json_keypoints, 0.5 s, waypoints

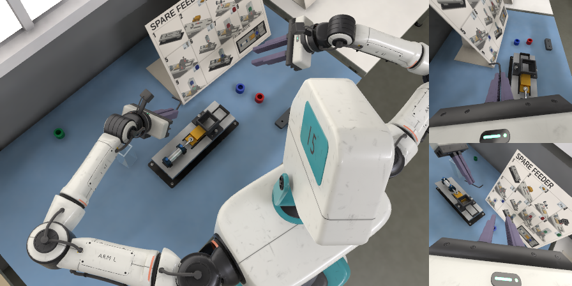R 480 -218 227, 52 46 -72, 77 -61 17, 28. L 503 56 107, 23 -64 -73, -86 -48 15, 5. Base. Camera 0 277 1197, 30 -24 -92, -53 -85 4
{"right": {"points": [417.5, -272.8, 313.5, 461.2, -202.9, 223.0, 498.5, -232.5, 231.1]}, "left": {"points": [475.4, 132.6, 194.9, 492.2, 49.9, 108.8, 513.4, 61.7, 105.0]}, "base": [0.0, 0.0, 0.000]}

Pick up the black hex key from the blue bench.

{"right": {"points": [406.6, -251.8, 320.5, 438.3, -175.9, 229.8, 481.2, -185.3, 249.9]}, "left": {"points": [489.6, 109.4, 209.5, 466.1, 5.9, 152.6, 485.3, 6.6, 147.0]}, "base": [-0.1, 0.0, 0.000]}
